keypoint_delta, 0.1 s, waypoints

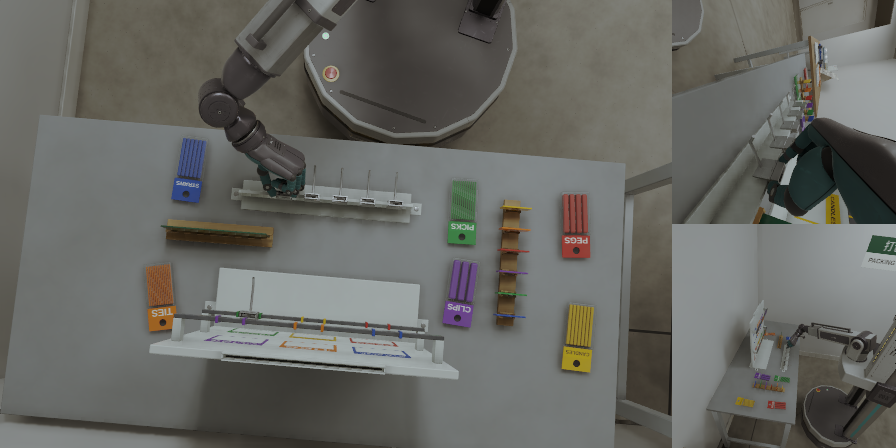R -96 1263 190, -5 76 -65, 100 0 -7, 10, tips 15 25 122, 15 65 123, 6 36 87, -8 31 78, -18 32 70. Base. Camera 2066, 0 99 10, 100 0 0

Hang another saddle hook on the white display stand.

R501500500508500499487500500t501509497i501491498m500499497r500499497l501500498 B500500500
